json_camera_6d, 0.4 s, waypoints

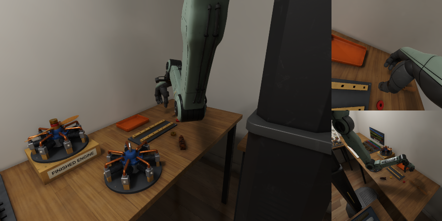R -19 -47 1068, 5 92 39, -46 -32 83, 56, tips 19 19 149, 31 94 150, 8 94 150, -13 48 80. Base. Camera 475, -5 -92 -38
{"arm": {"position": [-0.019, -0.047, 1.068], "rotation": [-0.885, 0.221, -0.410, -0.463, -0.321, 0.826], "gripper": 0.056, "thumb": [0.019, 0.019, 0.149], "index": [0.031, 0.094, 0.150], "middle": [0.008, 0.094, 0.150], "ring": [-0.013, 0.048, 0.080]}, "base": [0.000, 0.000, 0.000]}

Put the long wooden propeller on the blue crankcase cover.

{"arm": {"position": [-0.016, -0.016, 1.081], "rotation": [-0.885, 0.221, -0.410, -0.463, -0.323, 0.826], "gripper": 0.057, "thumb": [0.019, 0.018, 0.149], "index": [0.031, 0.094, 0.150], "middle": [0.008, 0.094, 0.149], "ring": [-0.013, 0.048, 0.079]}, "base": [0.000, 0.000, 0.000]}
